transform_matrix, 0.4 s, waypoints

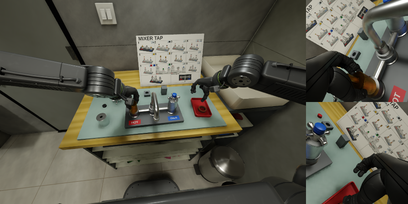R 450 -251 112, 0 0 -100, 96 29 0, 49, tips 12 8 105, 20 70 106, 6 70 105, -8 34 56, -18 33 50. L 436 52 101, -2 1 -100, -88 47 2, 28, tips 11 -19 104, 21 -59 105, 5 -59 106, -8 -35 47, -18 -35 43. Base. Head -6 48. Camera 132 -9 445, 67 -7 -74, -10 -99 0
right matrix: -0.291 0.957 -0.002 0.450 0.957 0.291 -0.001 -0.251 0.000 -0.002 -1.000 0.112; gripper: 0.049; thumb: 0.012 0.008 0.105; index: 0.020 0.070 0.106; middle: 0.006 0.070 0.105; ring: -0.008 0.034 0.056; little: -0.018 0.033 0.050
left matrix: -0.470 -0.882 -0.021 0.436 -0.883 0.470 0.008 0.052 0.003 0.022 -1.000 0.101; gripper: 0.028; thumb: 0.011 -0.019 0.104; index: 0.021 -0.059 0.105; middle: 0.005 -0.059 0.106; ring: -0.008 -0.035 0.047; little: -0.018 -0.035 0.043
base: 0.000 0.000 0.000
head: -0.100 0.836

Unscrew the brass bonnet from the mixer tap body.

right matrix: -0.291 0.957 -0.001 0.450 0.957 0.291 -0.002 -0.252 -0.001 -0.002 -1.000 0.113; thumb: 0.013 0.008 0.105; ring: -0.008 0.034 0.055
left matrix: -0.139 -0.990 -0.003 0.436 -0.990 0.139 -0.002 0.051 0.002 0.002 -1.000 0.102; gripper: 0.031; thumb: 0.011 -0.016 0.104; index: 0.021 -0.060 0.105; middle: 0.005 -0.061 0.106; ring: -0.008 -0.034 0.048; little: -0.018 -0.034 0.044
